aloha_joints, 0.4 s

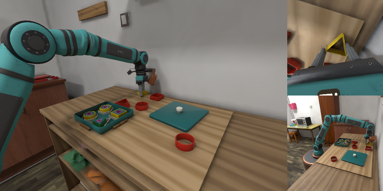R joints -7 28 77 0 75 64, 919 113 39, 0 0 -100, 83 56 0, 62. Base. Camera 304 -543 340, 65 68 -34, 71 -70 -5
[-0.131, 0.488, 1.341, 0.000, 1.303, 1.112, 0.57, 0.000, 0.000, 0.000]

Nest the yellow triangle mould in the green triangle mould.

[-0.120, 0.404, 1.404, -0.001, 1.326, 1.032, 0.53, 0.000, 0.000, 0.000]
